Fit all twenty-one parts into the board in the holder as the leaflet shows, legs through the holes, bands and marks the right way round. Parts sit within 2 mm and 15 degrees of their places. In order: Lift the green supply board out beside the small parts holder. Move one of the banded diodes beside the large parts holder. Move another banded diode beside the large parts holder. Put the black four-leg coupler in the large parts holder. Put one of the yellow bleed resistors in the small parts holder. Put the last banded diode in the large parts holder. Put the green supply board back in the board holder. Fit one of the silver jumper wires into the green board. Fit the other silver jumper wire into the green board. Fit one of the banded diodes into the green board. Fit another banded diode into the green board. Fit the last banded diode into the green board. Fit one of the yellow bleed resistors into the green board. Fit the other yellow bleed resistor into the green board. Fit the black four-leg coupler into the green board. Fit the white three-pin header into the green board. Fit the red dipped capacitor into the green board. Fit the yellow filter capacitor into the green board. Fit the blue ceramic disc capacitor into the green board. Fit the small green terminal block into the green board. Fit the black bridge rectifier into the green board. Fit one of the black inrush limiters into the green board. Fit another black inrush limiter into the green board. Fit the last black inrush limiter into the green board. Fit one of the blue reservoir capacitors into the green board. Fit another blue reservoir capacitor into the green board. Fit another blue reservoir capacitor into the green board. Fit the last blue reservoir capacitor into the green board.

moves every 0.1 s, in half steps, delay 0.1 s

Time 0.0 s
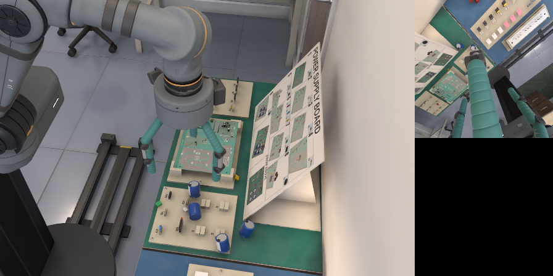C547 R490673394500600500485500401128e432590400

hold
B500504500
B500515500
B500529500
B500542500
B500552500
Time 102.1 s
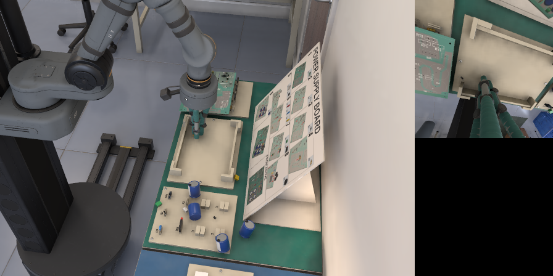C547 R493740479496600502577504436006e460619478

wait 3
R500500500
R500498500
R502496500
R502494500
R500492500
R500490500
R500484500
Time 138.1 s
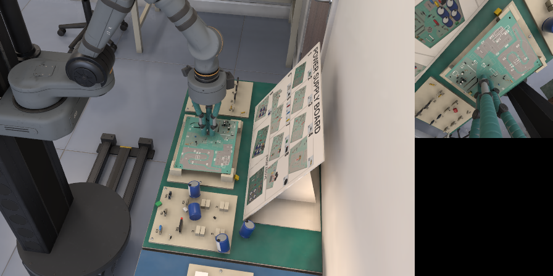C547 R501734475502600499485500401011e458618480

R498500498500500502500
R500502500503500504500
hold
R500502500500500502500
R500500500500500502500
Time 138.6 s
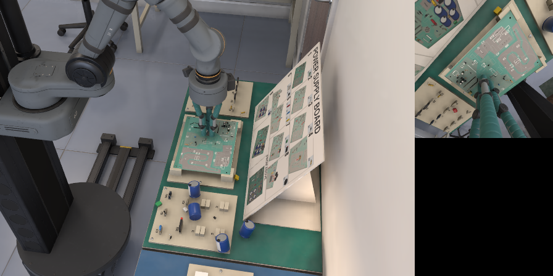C547 R501735475500600500484500401011e459619479

R500500500500500502500
hold
hold
hold
R500502500500500500510
R500502500500500500507
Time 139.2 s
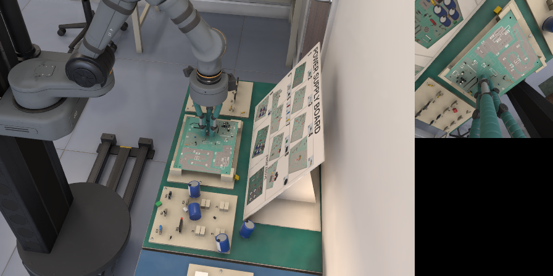C547 R501735475499600500484500401011e459619479

hold
hold
hold
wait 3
R500498500
R500496500
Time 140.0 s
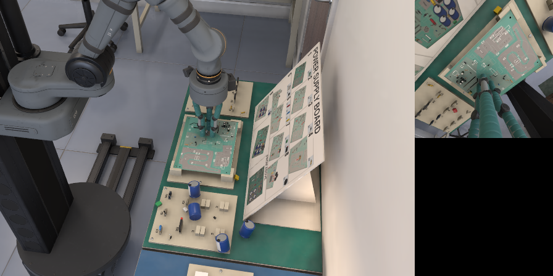C547 R500735475499600500484500401018e459619479

R500492500
R500488500
R500484500500502500500
R501482504500506500500
R503486510500512500500
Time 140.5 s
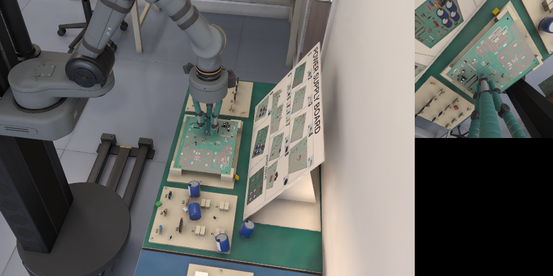C547 R500731475499600500483500401019e458618479

R505488520500518500500
R506492531500524500500
R508496543498528500494
R510498555498532500500
R513498563500534500500
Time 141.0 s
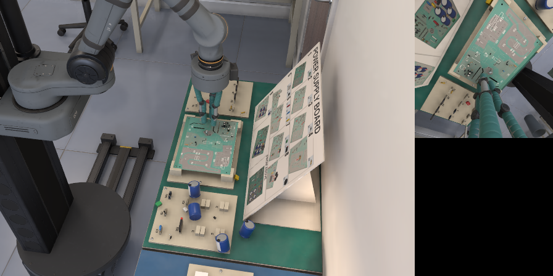C547 R502729483499600500463499407015e457617484

R513500565500534500500
R511500567500534500500
R511500569500536500500
R512500569500536500500
R513500567500534498500
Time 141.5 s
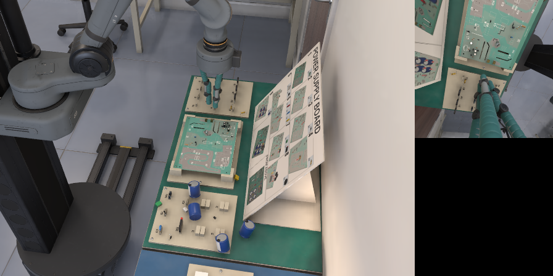C547 R505729502499600499434499425013e459619496

R513500565500534498500
R510500561500532500500
R509502553500528500500
R510504543502526498500
R507506535502524498500
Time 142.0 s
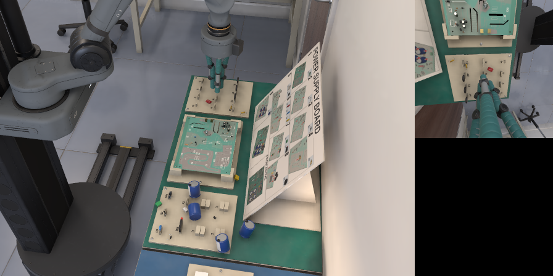C547 R508729519499600499415498448013e461622507

R506508527500520500500
R505512520500516500500
R504518512500512500500
R501518506500510500500
R500518502
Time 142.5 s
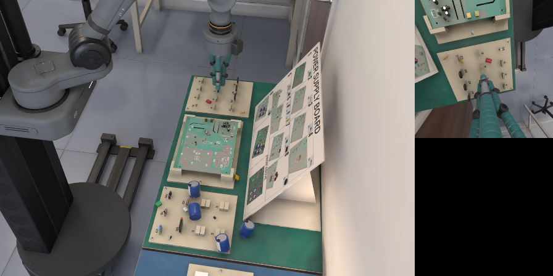C547 R509733524499600499407498463013e463624512

R500516500
hold
hold
hold
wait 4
R498506502502500498500
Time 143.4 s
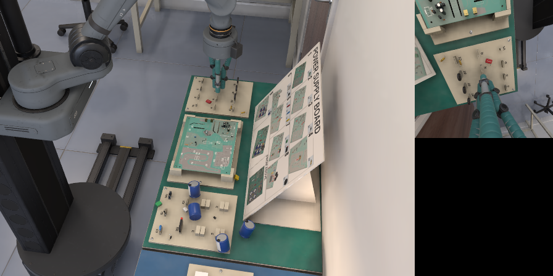C547 R509735524499600499407498464013e464625513

R498510502504500497500
R498510500
R500508498
hold
hold
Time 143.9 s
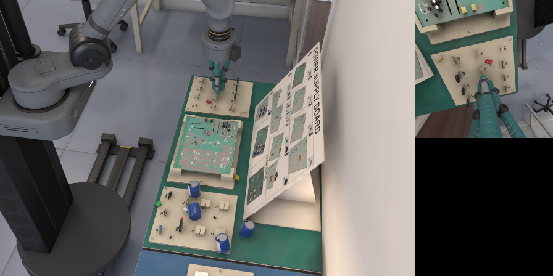C547 R508737525500600501407500464013e464625512

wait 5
R500502500500500500487
hold
hold
hold
hold
